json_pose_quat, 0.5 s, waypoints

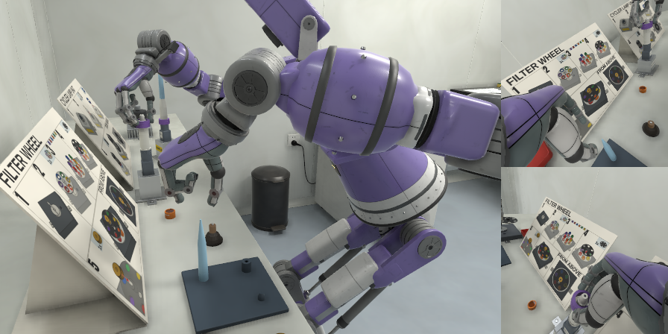R 529 -39 212, -21 25 -95, 74 67 2, 29, tips 15 23 125, 23 68 125, 6 68 125, -10 42 56. L 376 355 178, -5 -19 -98, -97 26 0, 23, tips 15 -21 124, 15 -73 125, 6 -43 74, -10 -40 66. Base. Camera 335 871 423, -8 -93 -36, -100 9 0
{"right": {"position": [0.529, -0.039, 0.212], "rotation": [0.147, -0.400, -0.902, -0.074], "gripper": 0.029, "thumb": [0.015, 0.023, 0.125], "index": [0.023, 0.068, 0.125], "middle": [0.006, 0.068, 0.125], "ring": [-0.010, 0.042, 0.056]}, "left": {"position": [0.376, 0.355, 0.178], "rotation": [0.076, 0.606, -0.790, 0.060], "gripper": 0.023, "thumb": [0.015, -0.021, 0.124], "index": [0.015, -0.073, 0.125], "middle": [0.006, -0.043, 0.074], "ring": [-0.010, -0.040, 0.066]}, "base": [0.000, 0.000, 0.000]}

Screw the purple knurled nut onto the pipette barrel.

{"right": {"position": [0.529, -0.039, 0.201], "rotation": [0.146, -0.408, -0.899, -0.070], "gripper": 0.015, "thumb": [0.016, 0.035, 0.122], "index": [0.023, 0.062, 0.124], "middle": [0.006, 0.062, 0.124]}, "left": {"position": [0.377, 0.355, 0.178], "index": [0.015, -0.072, 0.125], "middle": [0.006, -0.044, 0.074], "ring": [-0.010, -0.040, 0.065]}, "base": [0.000, 0.000, -0.001]}
